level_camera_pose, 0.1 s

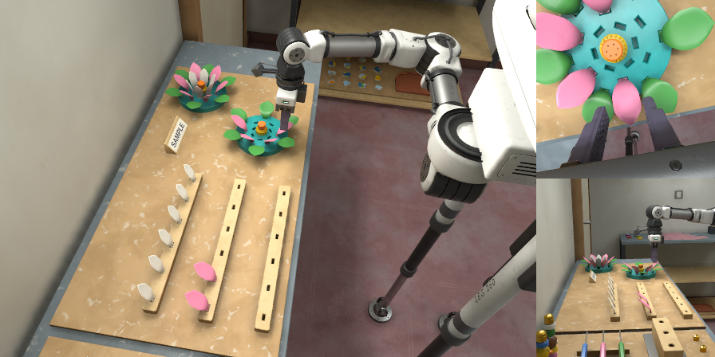R 77 761 838, 0 100 0, 17 0 99, 40. Base. Camera 1652, 3 77 64, 100 -4 0
R519690459500600500517500599040 B500500500

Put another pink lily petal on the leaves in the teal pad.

R516685452500600500535500593050
